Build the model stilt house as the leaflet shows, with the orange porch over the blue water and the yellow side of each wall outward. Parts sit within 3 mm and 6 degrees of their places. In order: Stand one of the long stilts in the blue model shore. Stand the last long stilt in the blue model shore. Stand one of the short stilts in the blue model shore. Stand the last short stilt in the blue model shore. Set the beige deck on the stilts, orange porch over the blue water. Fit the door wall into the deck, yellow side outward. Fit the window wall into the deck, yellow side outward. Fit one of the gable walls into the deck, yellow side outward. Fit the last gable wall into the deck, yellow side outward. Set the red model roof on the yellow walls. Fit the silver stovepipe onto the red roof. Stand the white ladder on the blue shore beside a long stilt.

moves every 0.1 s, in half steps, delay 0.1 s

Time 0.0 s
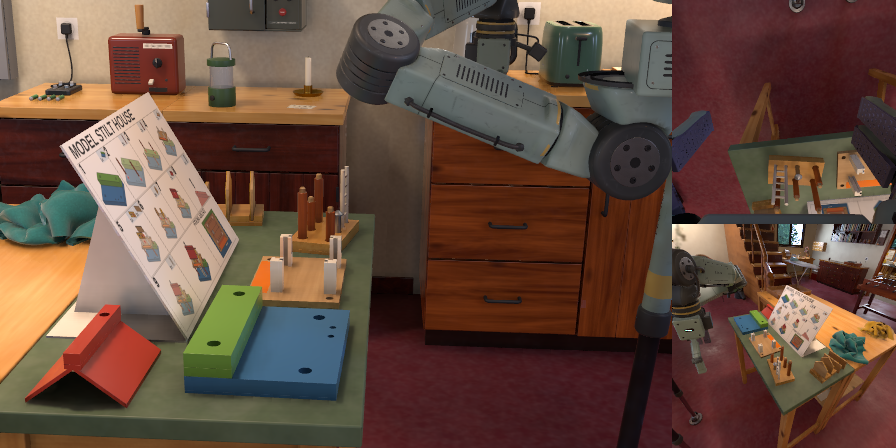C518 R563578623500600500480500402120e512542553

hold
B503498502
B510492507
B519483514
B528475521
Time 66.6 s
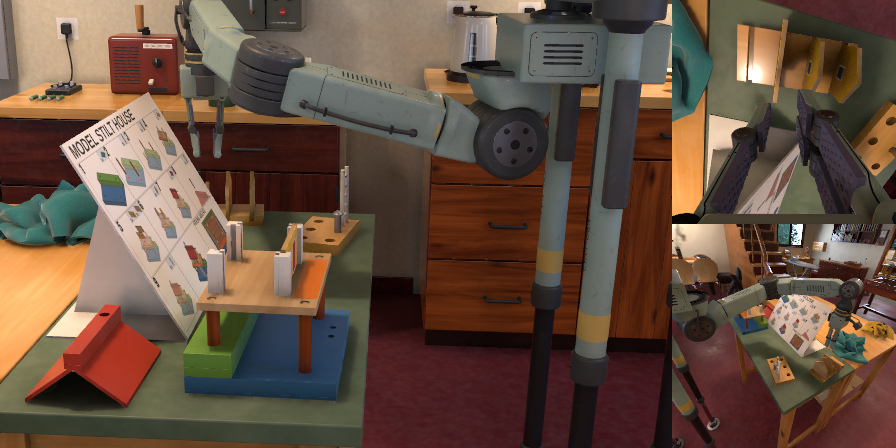C518 R439596654501600499599499513024e473551571

R489534525502516502500
R493516507
hold
hold
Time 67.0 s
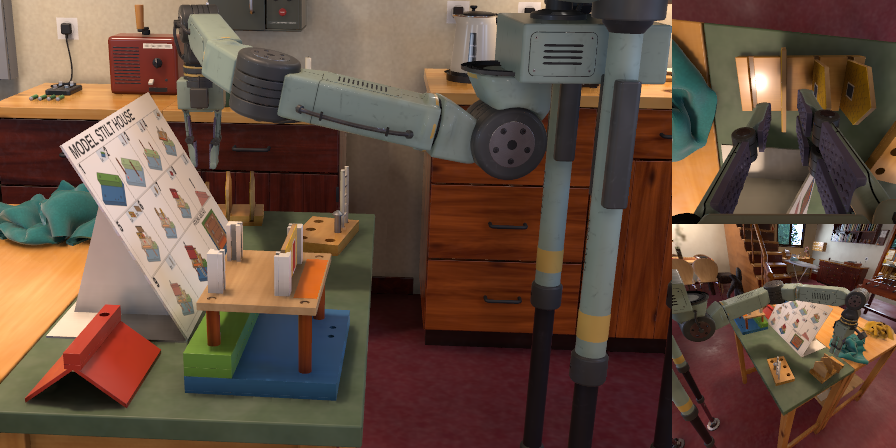C518 R436601659500600499600500503024e472555578

R500500498
hold
hold
R500520498
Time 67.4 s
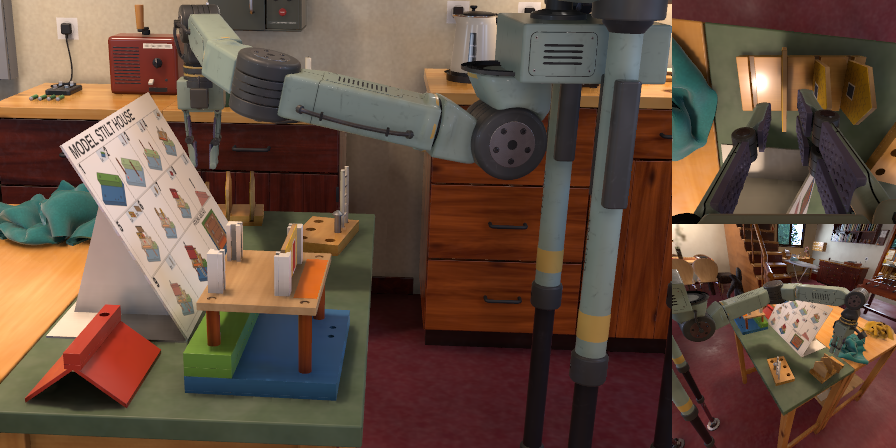C518 R436601659500600500600500503024e472555577

R500542498
R498552500
R498548500
R500546500
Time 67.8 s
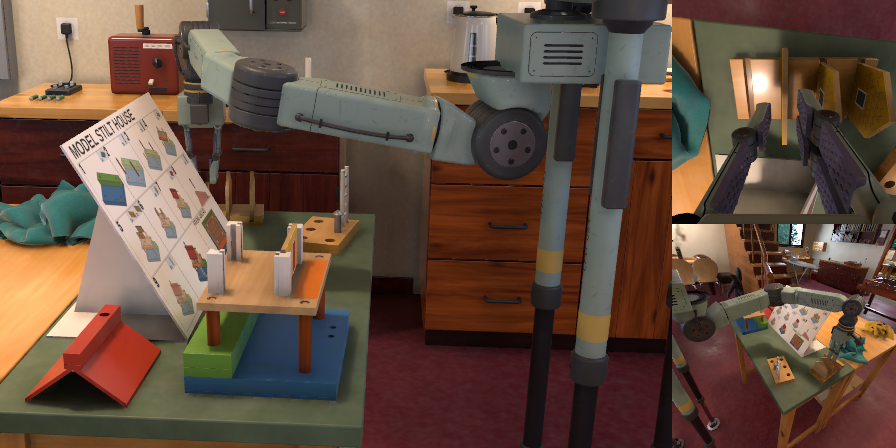C518 R436610659500600499600500503024e471558576

R500546500502500498491
R500536500
R500526500
hold
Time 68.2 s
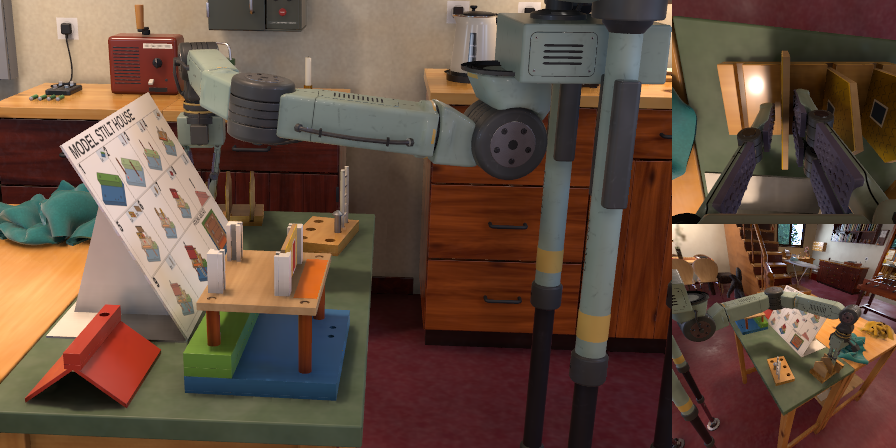C518 R436618659501600500600499503015e470563575

hold
hold
R500500500500500502485
hold
hold
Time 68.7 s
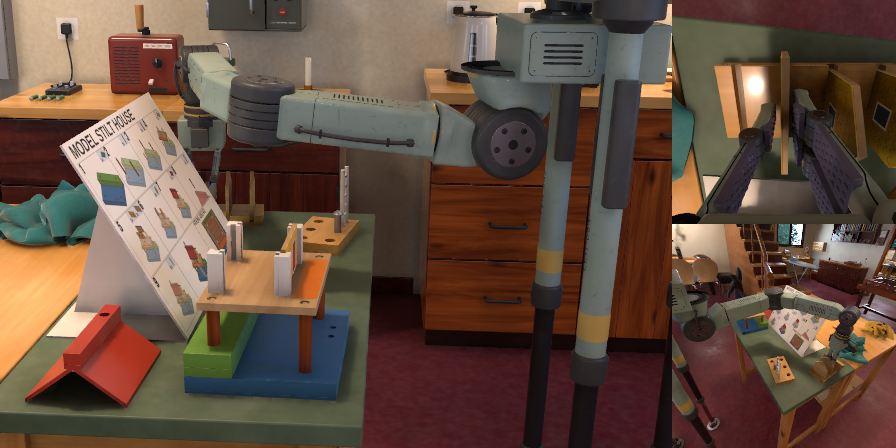C518 R436619659500600500600500503015e470564575

hold
hold
hold
hold
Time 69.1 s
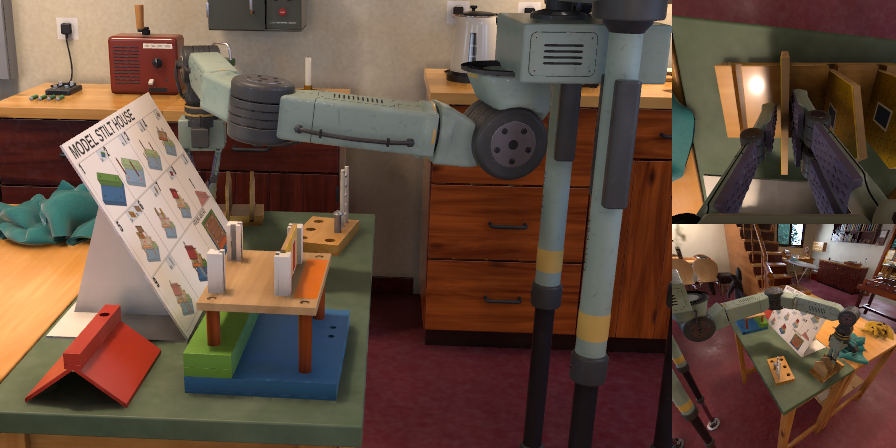C518 R436619659500600500600500503011e470563575

hold
hold
hold
hold
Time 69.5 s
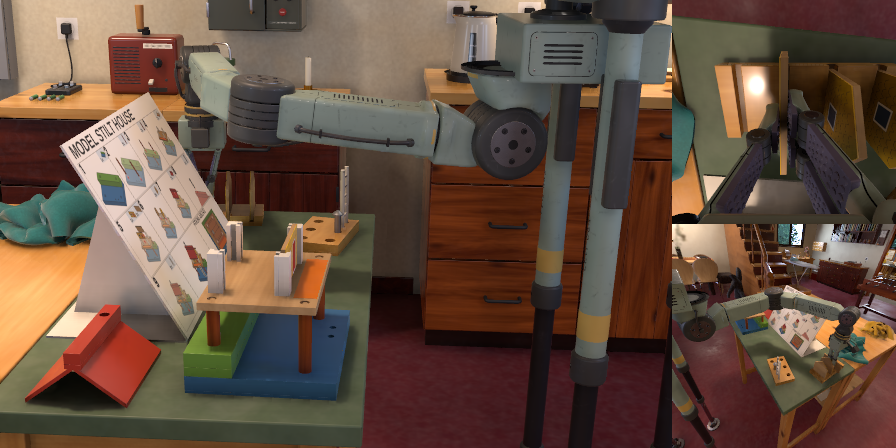C518 R436619659500600500600500503005e470563575

hold
hold
hold
R500474498
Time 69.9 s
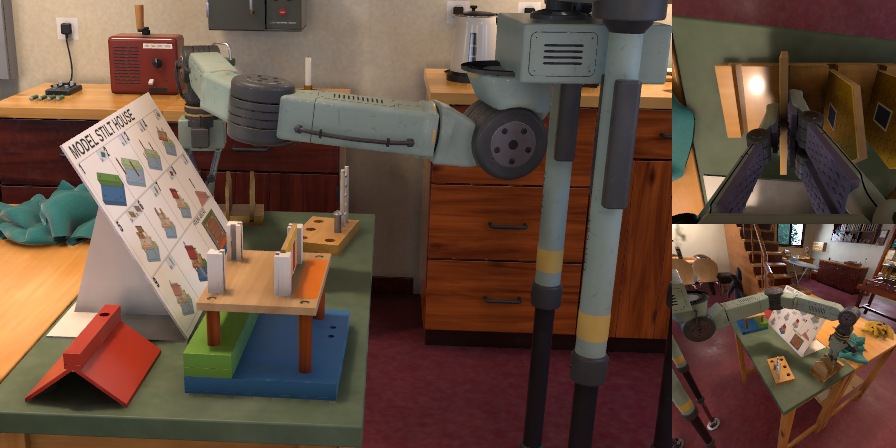C518 R436619659500600500600500503005e470563575

R500446498
R505418490
R510408479
R516406461
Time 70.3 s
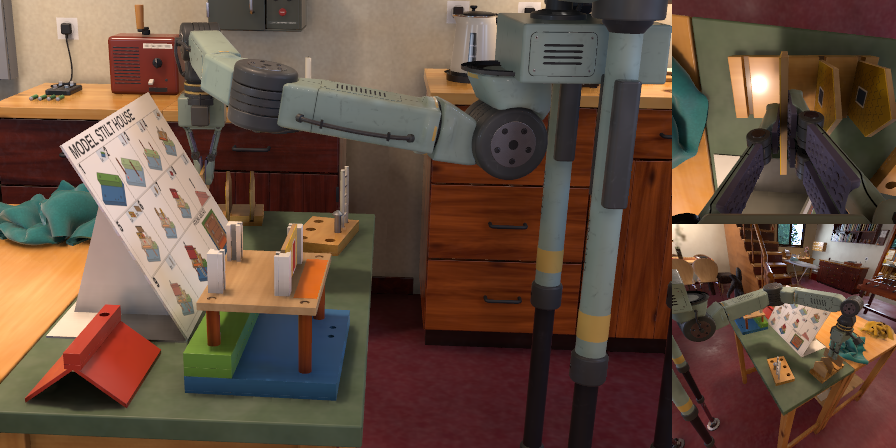C518 R437606657499600500600501503005e471558575

R522412444500502498500
R528426431
R531436419498502498500e518476429
R534446411
